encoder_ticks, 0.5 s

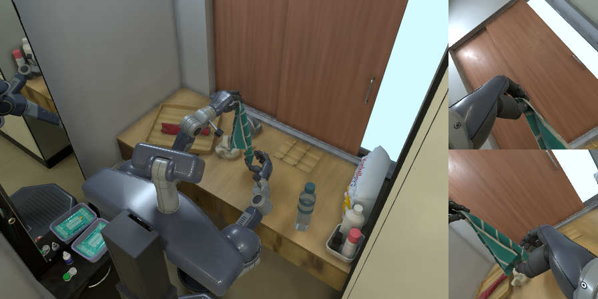R joints -73 28 70 103 38 -44 19, 547 52 1033, 33 93 -13, 94 -31 17, 34, tips 15 22 124, 21 71 125, 4 71 125, -13 72 122, -28 74 109. L joints 20 49 -22 111 16 -59 10, 614 168 1218, 83 -14 -54, -53 9 -84, 0, tips 15 -47 121, 22 -57 126, 4 -55 124, -13 -50 122, -27 -53 109. Torso joints 552. Base. Camera -410 -548 2235, 55 43 -72, 60 -80 -1
1213,2362,2842,3223,2483,1552,2265,34,15,22,124,21,71,125,4,71,125,-13,72,122,-28,74,109,2280,2602,1801,3309,2225,1373,2160,0,15,-47,121,22,-57,126,4,-55,124,-13,-50,122,-27,-53,109,552,0,0,2048

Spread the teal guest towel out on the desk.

1214,2362,2842,3223,2483,1552,2265,34,15,22,124,21,71,125,4,71,125,-13,72,122,-28,74,109,2280,2602,1801,3309,2225,1373,2160,0,18,-62,114,20,-42,120,4,-51,122,-13,-50,122,-27,-53,109,552,0,0,2048
